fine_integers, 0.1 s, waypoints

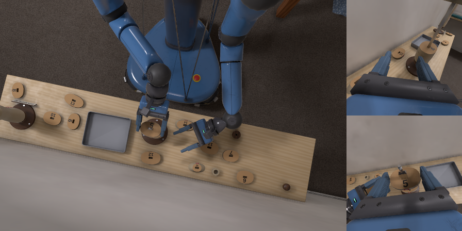R 460 1 256, 77 0 -64, 1 -100 0, 78. L 477 118 125, 55 -78 -31, -82 -58 0, 65. Base. Camera 490 89 1389, -8 -2 -100, -21 98 0
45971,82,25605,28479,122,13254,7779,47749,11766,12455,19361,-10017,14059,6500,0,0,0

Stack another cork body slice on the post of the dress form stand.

45943,77,16987,28404,-11,13401,5660,47722,11717,12508,19360,-10017,14061,6500,9,-27,1
